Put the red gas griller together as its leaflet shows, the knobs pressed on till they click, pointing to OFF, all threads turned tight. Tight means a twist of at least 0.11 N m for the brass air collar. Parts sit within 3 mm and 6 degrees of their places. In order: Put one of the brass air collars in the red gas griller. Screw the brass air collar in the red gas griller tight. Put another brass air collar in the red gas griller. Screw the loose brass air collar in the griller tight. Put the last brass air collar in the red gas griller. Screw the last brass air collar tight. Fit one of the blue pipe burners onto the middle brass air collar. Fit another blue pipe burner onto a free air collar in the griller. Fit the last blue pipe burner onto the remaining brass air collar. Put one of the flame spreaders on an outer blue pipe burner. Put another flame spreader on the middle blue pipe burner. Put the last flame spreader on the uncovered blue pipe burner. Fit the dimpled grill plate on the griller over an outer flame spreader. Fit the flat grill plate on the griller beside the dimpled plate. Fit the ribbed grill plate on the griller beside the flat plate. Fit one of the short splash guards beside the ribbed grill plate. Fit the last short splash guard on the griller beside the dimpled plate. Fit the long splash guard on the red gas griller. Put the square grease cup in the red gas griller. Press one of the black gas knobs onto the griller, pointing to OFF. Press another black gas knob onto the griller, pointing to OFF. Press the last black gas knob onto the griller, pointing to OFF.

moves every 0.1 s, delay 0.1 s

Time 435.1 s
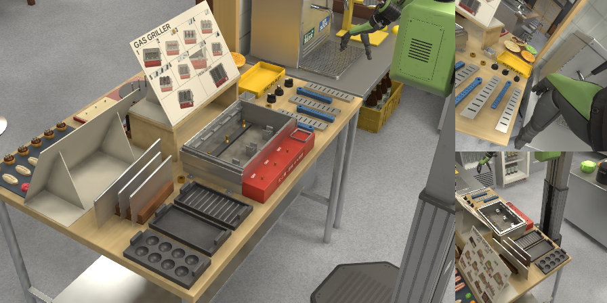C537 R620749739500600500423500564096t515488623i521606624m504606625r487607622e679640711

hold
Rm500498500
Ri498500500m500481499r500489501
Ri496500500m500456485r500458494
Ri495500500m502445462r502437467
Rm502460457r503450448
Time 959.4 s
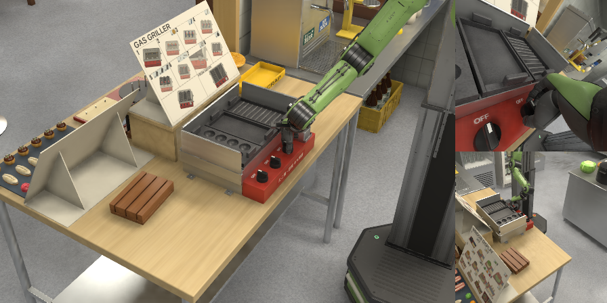C537 R548780629499600501496499600028t514525624i524567625m506568625r490543556e601711651

hold
R500502500t503528491i498486496m500486495
R500505500t504534487i498483494m500482493
R500507500499500500500t504536486i498482494
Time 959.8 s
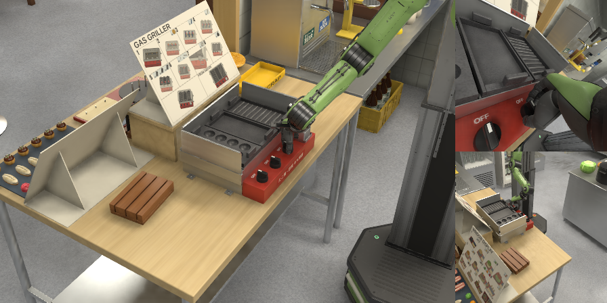C537 R548780629499600501496499600028t514525624i524567625m506568625r490543556e601711651

R500509500i498481494m500481493
R500509500499500499500t504536486m499481492
R500511500
R500512500
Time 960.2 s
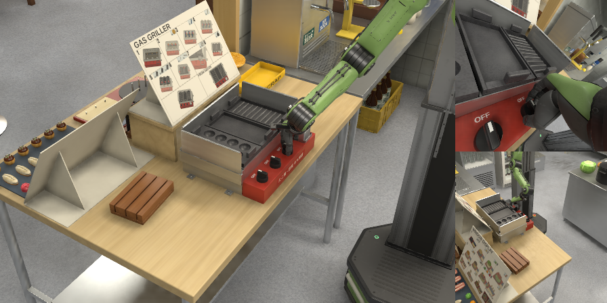C537 R548782629499600500497500600027t514525624i525566625m507568625r490543556e600711649

R501509500
R501502500500499500500
R501495500501499500500
R501494500
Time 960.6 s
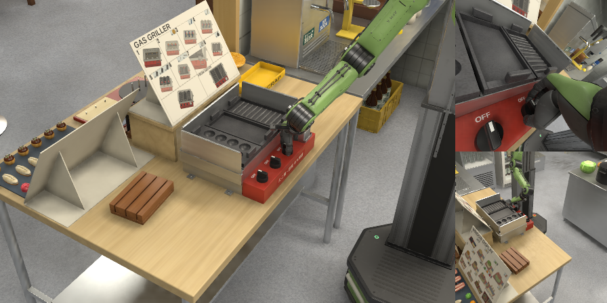C537 R548782629499600500496500600026t514526624i525566625m505569625r490543556e600711650

Rt504534487i496483494m500481493
Rt504532488i496485495m500482493
Rt504529490i497486496m500483494
Rt503527491i498487496m500485494
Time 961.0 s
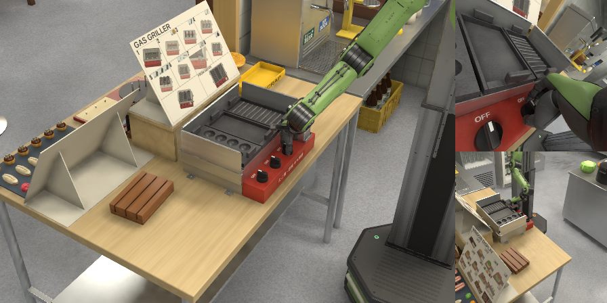C537 R548782629500600501496499600027t514526624i524566625m506569626r490543556e601711651

R501498499t503525492m500485495
R501500499t502519495i498491497m500489496
Rt501507499i499497499m500496499
Rt500499500i500501500m500501500
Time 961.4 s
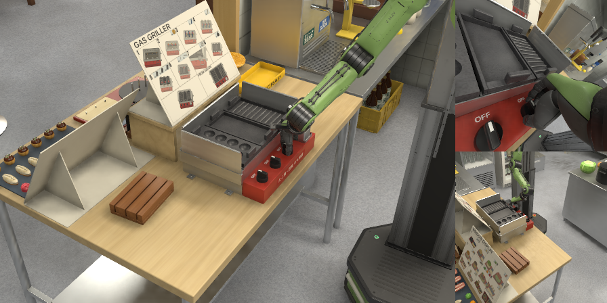C537 R548782629500600501496499600028t514525624i525566626m506569626r490543556e601711650

Rt500498500i500502500m500502500
Rt500497500i500503500m500503500
Rt500496500i500504500m500504500
Rt501491500i499511500m500510500r500498504
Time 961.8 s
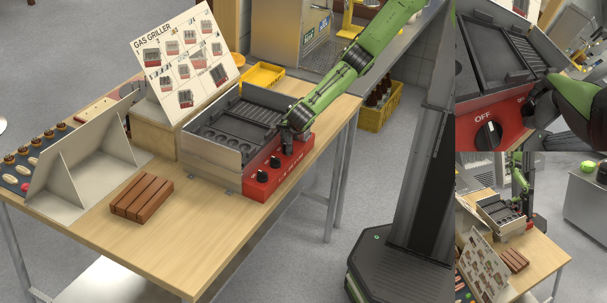C537 R548782628500600501496499600034t514522624i525570626m506572626r490543556e601711650

Rt501493500i499509500m500507500r500497506
Rt501496500i499505500m500503500r500498507
Rr500500506
R500498500
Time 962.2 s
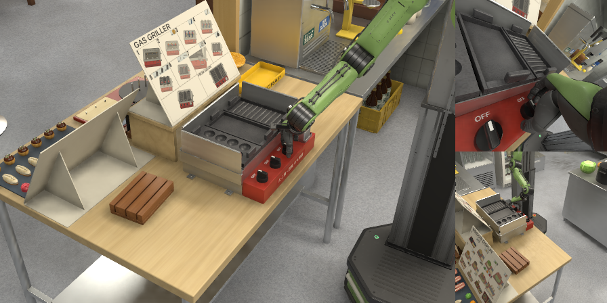C537 R548782628500600501496499600049t515515624i524579626m506580626r490540563e601711650

R501488499501500501500m501499499r500500502
R503476498501499502500
R505472497500497504500
R508475497498495506500
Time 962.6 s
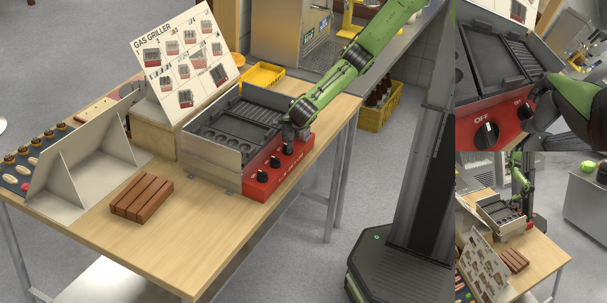C537 R548777628498600502495498600049t515515624i524579626m507578625r490540566e601711652

R511478496495494508500
R513479495493492509500
R516478493491492509500
R519477490490493509500
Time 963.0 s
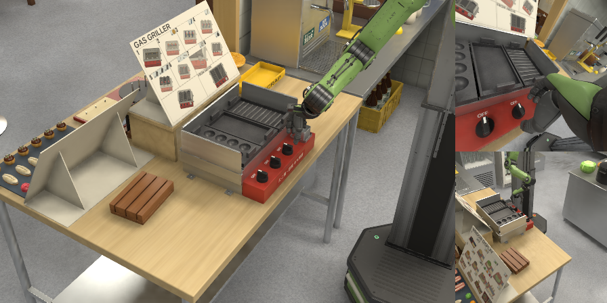C537 R553765626486599492485506599049t515515624i524579626m507578625r490540566e605712663

R521477489488495509500
R522477489488497508500
R521477489489497506500
R518478491490496505500
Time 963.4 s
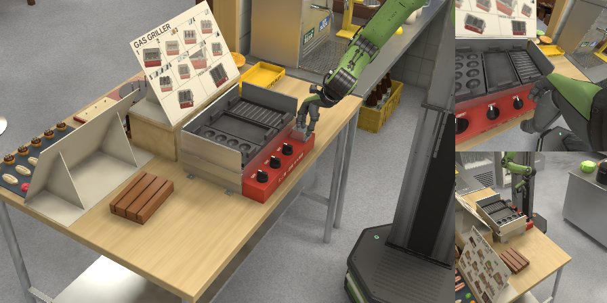C537 R561755621475593475477519595049t515515624i524579626m507578625r490540566e610713673

R511486494494497503500
hold
R501501499
hold
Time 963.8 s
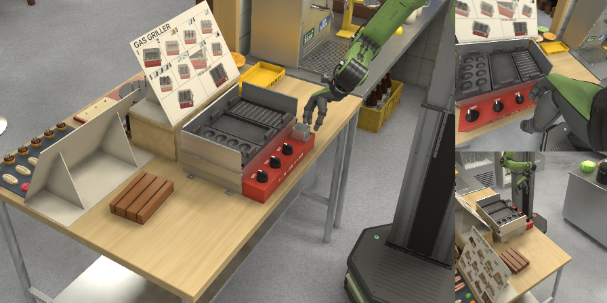C537 R565750619472590467472525593049t515515624i524579626m507578625r490540566e612712677

hold
hold
hold
R500500501
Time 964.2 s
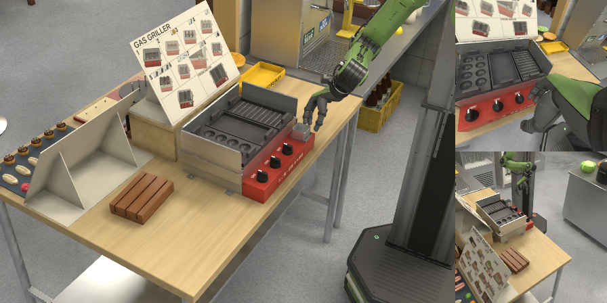C537 R565750619473590467473525593049t515515624i524579626m507578625r490540566e612712677

hold
hold
hold
hold
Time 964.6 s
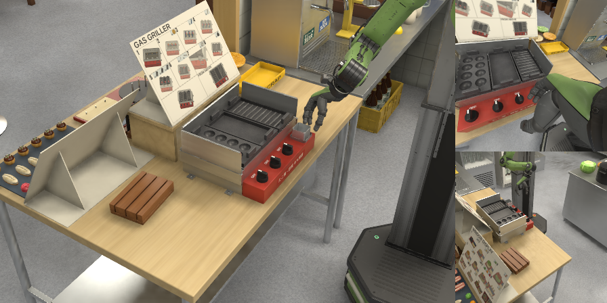C537 R565750619472590467473525593049t515515624i524579626m507578625r490540566e612712678

hold
hold
hold
hold
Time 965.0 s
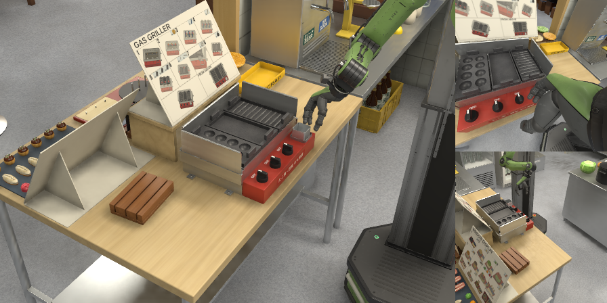C537 R565750619472590467473525593049t515515624i524579626m507578625r490540566e612712678

done
